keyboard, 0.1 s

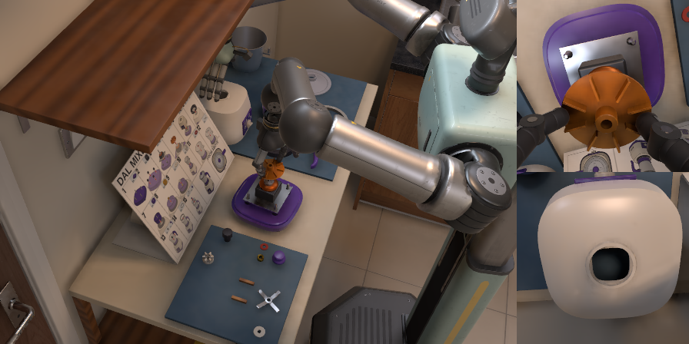R -61 1108 1387, 0 100 0, -32 0 -95, 126, tips 0 -98 129, 23 97 132, 0 96 132, -23 97 132. L 86 1117 1050, 0 100 1, -67 1 -74, 53, tips 0 36 145, 23 -78 145, 0 -35 146, -23 -78 145. Base. Camera 1291, 3 74 67, 100 -5 0

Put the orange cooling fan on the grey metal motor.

L> f3 x15
